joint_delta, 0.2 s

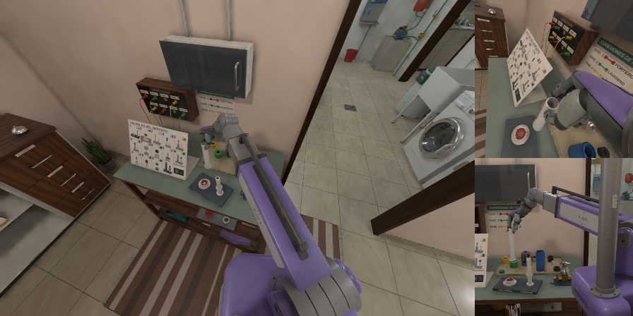R joints -27 101 74 20 -64 0, 592 377 305, -17 30 -94, 86 50 1, 21, tips 15 28 122, 24 63 123, 6 65 122, -8 28 65, -16 31 56. Torso joints 661. Base. Head 4 49. Camera 34 178 863, 65 4 -76, 7 -100 0

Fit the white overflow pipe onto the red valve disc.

R473463483514529478485t502513496i499494498m500495498r500500499l500500501
